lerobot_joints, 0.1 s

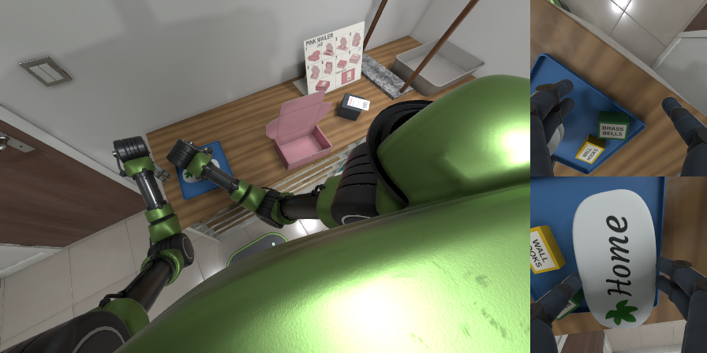R joints -34 18 97 -24 -83 -145, 548 43 895, 0 0 -100, -100 9 0, 78, tips 0 -49 145, 12 47 147, -12 47 147. L joints -5 19 100 -22 -84 -150, 619 214 912, 0 0 -100, 87 49 0, 99, tips 0 59 146, 12 -58 147, -12 -58 147. Torso joints 609. Base. Camera 88 -29 1593, 38 -21 -90, -48 -87 0
{"right_j1.pos": -34.2, "right_j2.pos": 18.2, "right_j3.pos": 97.3, "right_j4.pos": -24.2, "right_j5.pos": -83.2, "right_j6.pos": -144.8, "right_grip.pos": 62, "right_thumb_x.pos": 0.0, "right_thumb_y.pos": -48.6, "right_thumb_z.pos": 145.4, "right_index_x.pos": 11.5, "right_index_y.pos": 46.5, "right_index_z.pos": 146.9, "right_middle_x.pos": -11.5, "right_middle_y.pos": 47.3, "right_middle_z.pos": 146.7, "left_j1.pos": -5.2, "left_j2.pos": 18.7, "left_j3.pos": 99.5, "left_j4.pos": -21.7, "left_j5.pos": -83.8, "left_j6.pos": -149.6, "left_grip.pos": 79, "left_thumb_x.pos": 0.0, "left_thumb_y.pos": 58.8, "left_thumb_z.pos": 145.6, "left_index_x.pos": 11.5, "left_index_y.pos": -57.5, "left_index_z.pos": 146.8, "left_middle_x.pos": -11.5, "left_middle_y.pos": -57.7, "left_middle_z.pos": 146.9, "t1.pos": 609.3, "forward.pos": 0.0, "left.pos": 0.0, "turn_left.pos": 0.0}

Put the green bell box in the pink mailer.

{"right_j1.pos": -34.2, "right_j2.pos": 18.3, "right_j3.pos": 97.5, "right_j4.pos": -24.2, "right_j5.pos": -83.4, "right_j6.pos": -144.9, "right_grip.pos": 50, "right_thumb_x.pos": 0.0, "right_thumb_y.pos": -34.6, "right_thumb_z.pos": 144.6, "right_index_x.pos": 11.5, "right_index_y.pos": 34.5, "right_index_z.pos": 146.6, "right_middle_x.pos": -11.5, "right_middle_y.pos": 35.2, "right_middle_z.pos": 146.0, "left_j1.pos": -5.2, "left_j2.pos": 18.7, "left_j3.pos": 99.5, "left_j4.pos": -21.7, "left_j5.pos": -83.8, "left_j6.pos": -149.6, "left_grip.pos": 79, "left_thumb_x.pos": 0.0, "left_thumb_y.pos": 59.7, "left_thumb_z.pos": 145.6, "left_index_x.pos": 11.5, "left_index_y.pos": -57.9, "left_index_z.pos": 146.7, "left_middle_x.pos": -11.5, "left_middle_y.pos": -58.0, "left_middle_z.pos": 146.9, "t1.pos": 609.3, "forward.pos": 0.0, "left.pos": 0.1, "turn_left.pos": 0.0}
